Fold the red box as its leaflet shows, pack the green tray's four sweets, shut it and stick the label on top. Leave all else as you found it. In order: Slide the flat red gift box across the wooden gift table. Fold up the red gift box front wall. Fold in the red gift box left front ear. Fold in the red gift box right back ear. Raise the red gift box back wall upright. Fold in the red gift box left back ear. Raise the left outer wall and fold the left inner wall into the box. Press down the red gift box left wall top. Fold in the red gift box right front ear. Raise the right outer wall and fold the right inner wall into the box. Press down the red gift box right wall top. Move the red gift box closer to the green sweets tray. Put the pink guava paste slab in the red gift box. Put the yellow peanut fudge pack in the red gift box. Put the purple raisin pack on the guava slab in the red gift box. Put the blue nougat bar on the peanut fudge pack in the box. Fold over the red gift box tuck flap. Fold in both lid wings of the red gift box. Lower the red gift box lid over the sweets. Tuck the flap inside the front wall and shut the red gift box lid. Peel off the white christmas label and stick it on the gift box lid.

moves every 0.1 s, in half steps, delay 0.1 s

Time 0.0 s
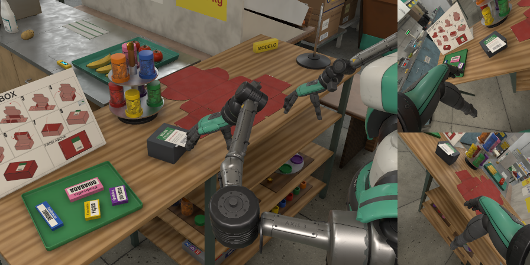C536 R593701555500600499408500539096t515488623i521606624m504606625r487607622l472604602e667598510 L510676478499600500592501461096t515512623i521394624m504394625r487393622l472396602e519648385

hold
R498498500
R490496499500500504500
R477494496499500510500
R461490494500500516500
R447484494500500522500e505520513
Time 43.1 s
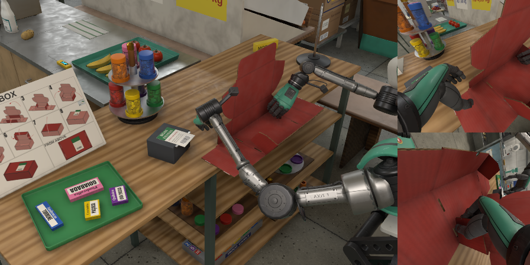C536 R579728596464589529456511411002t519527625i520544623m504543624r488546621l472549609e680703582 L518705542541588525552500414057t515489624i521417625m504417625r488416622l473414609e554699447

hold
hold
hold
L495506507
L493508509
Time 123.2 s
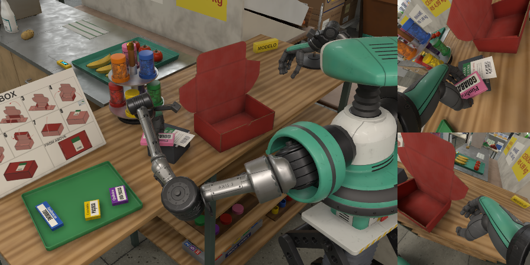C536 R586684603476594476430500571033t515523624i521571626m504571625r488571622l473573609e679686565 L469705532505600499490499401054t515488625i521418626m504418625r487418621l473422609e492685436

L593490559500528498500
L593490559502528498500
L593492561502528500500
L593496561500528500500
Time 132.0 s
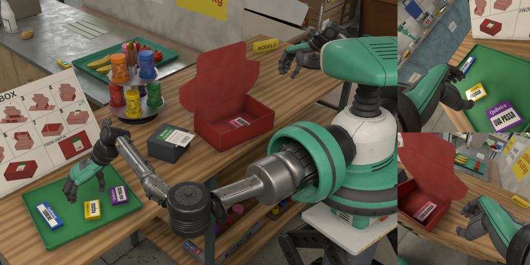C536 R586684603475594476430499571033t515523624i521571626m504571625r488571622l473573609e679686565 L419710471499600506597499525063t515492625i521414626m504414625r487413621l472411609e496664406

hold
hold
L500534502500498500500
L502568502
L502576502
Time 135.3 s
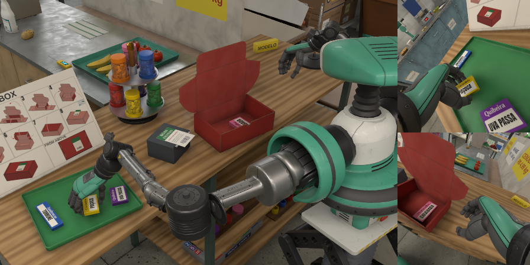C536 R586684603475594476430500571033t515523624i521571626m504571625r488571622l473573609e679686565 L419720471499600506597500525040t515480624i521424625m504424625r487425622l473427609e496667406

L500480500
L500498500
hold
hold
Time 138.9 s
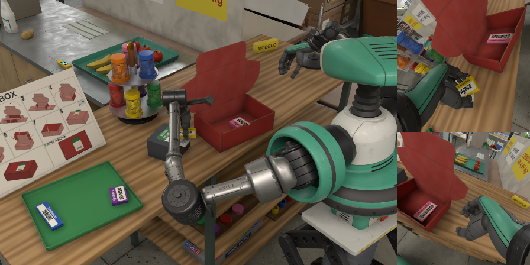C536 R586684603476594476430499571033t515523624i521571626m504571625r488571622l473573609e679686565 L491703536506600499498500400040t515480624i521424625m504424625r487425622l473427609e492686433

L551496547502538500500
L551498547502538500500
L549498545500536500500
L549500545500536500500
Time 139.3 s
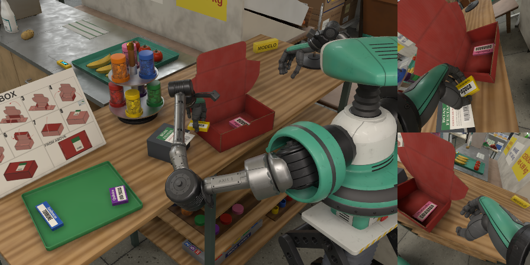C536 R586684603476594476430499571033t515523624i521571626m504571625r488571622l473573609e679686565 L502703547505600498469500405040t515480624i521424625m504424625r487425622l473427609e494689448

L547500545502538500500
L547500545502538500500
L547502545500536500500
L549502543500536500500
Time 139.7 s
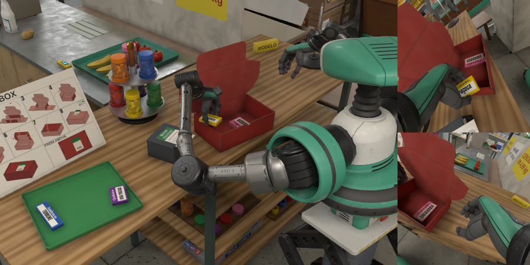C536 R586684603476594476430499571033t515523624i521571626m504571625r488571622l473573609e679686565 L513703557504600497444500417040t515480624i521424625m504424625r487425622l473427609e497689462

L549502541502534500500
L548510539502530500500
L546532535500526500500
L541558528500520500500
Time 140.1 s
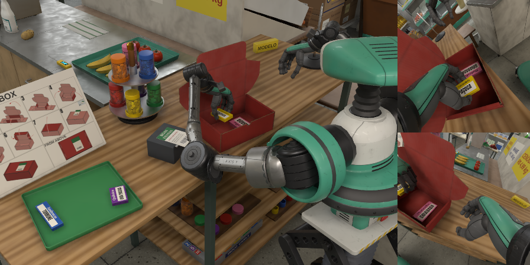C536 R586684603475594476430499571033t515523624i521571626m504571625r488571622l473573609e679686565 L523705566504600496425500434040t515480624i521424625m504424625r487425622l473427609e503688476

L526576517502512500500
L511584507e510526495
L502572502
L500552498500500500500
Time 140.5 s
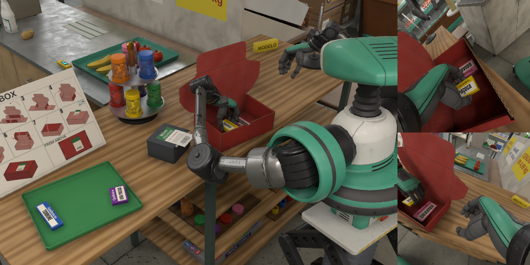C536 R586684603475594476430499571033t515523624i521571626m504571625r488571622l473573609e679686565 L528722569503600495420500440040t515480624i521424625m504424625r487425622l473427609e508692479

L502532498
L502518500t501494499i500503500r501502500
Lt500498500i500501500m500501500r500501500
Lt500501500i500499500m500499500r500499500l500499500
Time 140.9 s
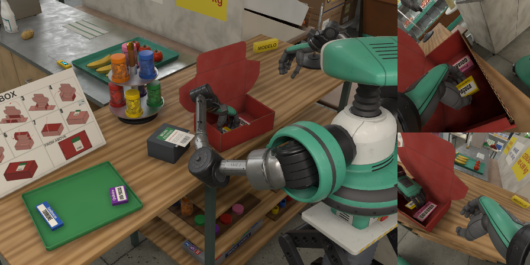C536 R586684603475594476430499571033t515523624i521571626m504571625r488571622l473573609e679686565 L528728569503600496420500440041t516480624i521424625m504425625r487425622l473427609e509695478

Lt499501500i500499500m500498500r500498500l500498500
L500500500t500501500i500498500m500497500r500497500l500497500
Lt500502500i500497500m500497500r500497500l500497500
Lt500507500i500494500m500493500r500493500l500493500
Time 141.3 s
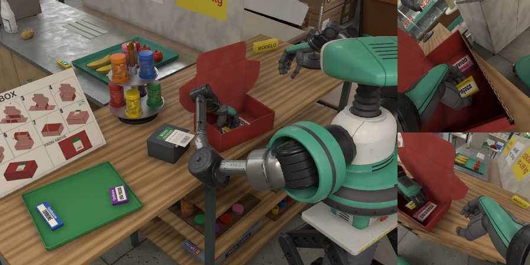C536 R586684603475594476430499571033t515523624i521571626m504571625r488571622l473573609e679686565 L528728569503600496420500440044t515482624i521422625m504423625r487423622l473425609e509695478

Lt500508500m500491500r500493500l500489500
Lm500491501
Ll500496500
Lm500495501
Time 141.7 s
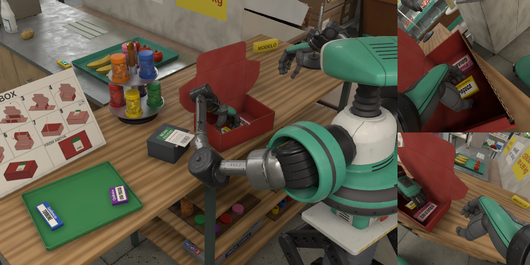C536 R586684603475594476430499571033t515523624i521571626m504571625r488571622l473573609e679686565 L528728569503600496420500440059t515490624i521417625m504414625r487416622l473414609e509695478

hold
Lm500497500
Lm499498500
Lm499499500
hold
Lm500500501
hold
Lm500501500
L500496500
L500474500m500501500
L498444500m500502500
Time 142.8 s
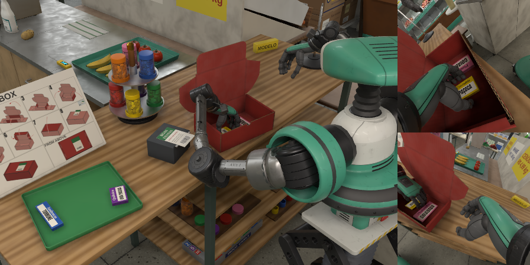C536 R586684603475594476430499571033t515523624i521571626m504571625r488571622l473573609e679686565 L528728569503600496420500440060t515490624i521417625m504414625r487415622l473414609e509695478

L496418498
L491408493498496500500
L476418482498488500500
L458438468500482500500t500502500i500497500m500498500r500498500l500497500
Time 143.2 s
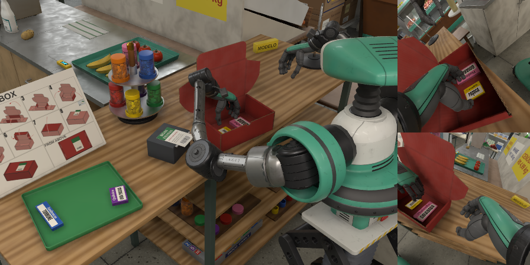C536 R586684603475594476430499571033t515523624i521571626m504571625r488571622l473573609e679686565 L527710568503600495421500438059t515490624i521417625m504415626r487415622l473414609e507689480

L441462452500478500500t500508500i500491500m500493500r500492500l500495499
L429482437500474500500t500513500i500487500m500487500r500487500l500492497
L424494428500472500500t500513500i500488500m500487500r500488500l500491496
L422496424500470500500r500492500l500493497e464500409
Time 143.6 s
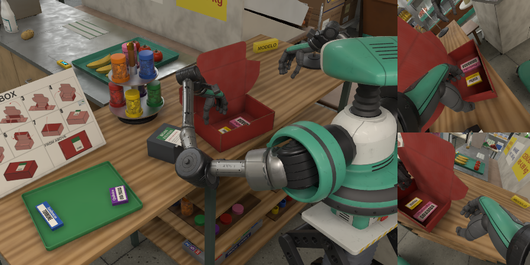C536 R586684603475594476430499571033t515523624i521571626m504571625r488571622l473573609e679686565 L513703557504600497434500425080t515500624i521405625m504405626r487405622l473409609e500688469

L422498424498470498500i500497500l499493497
L422500426498470498500l499495498
L420502426498470500500l499495498
L420504426500470500500
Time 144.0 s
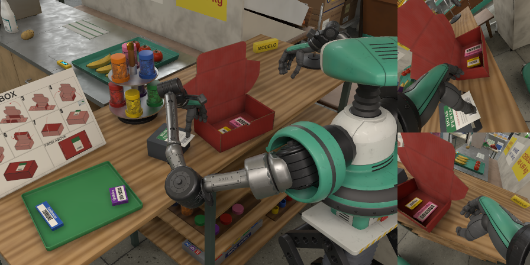C536 R586684603475594476430499571033t515523624i521571626m504571625r488571622l473573609e679686565 L496703541505600497453500412091t515506624i521400625m504400626r487400622l473402606e493688449

L420506426500470500500
L420506426498470500500
L420506426498470500500
L420510426500470500500
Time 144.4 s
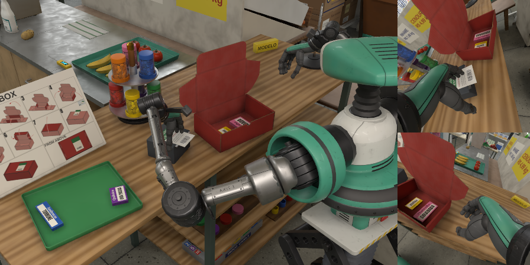C536 R586684603475594476430499571033t515523624i521571626m504571625r488571622l473573609e679686565 L478704524506600498474500403091t515506624i521400625m504400626r487400622l472400605e492685430

L420510426500470500500e508456425
L420510426498470500500e509448433
L420508426498470500500
L422512426500470500500
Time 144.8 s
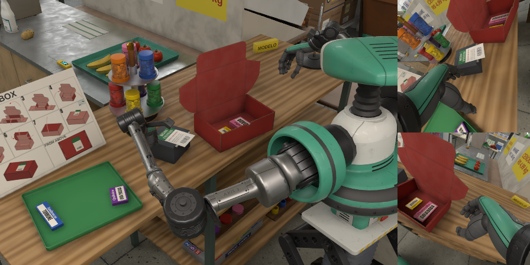C536 R586684603475594476430499571033t515523624i521571626m504571625r488571622l473573609e679686565 L461706508506600500497500400091t515506624i521400625m504400626r487400622l472400605e494676414

L422510428500470502500
L424510430498472502500
L433508439500474500500
L446508449500478500500
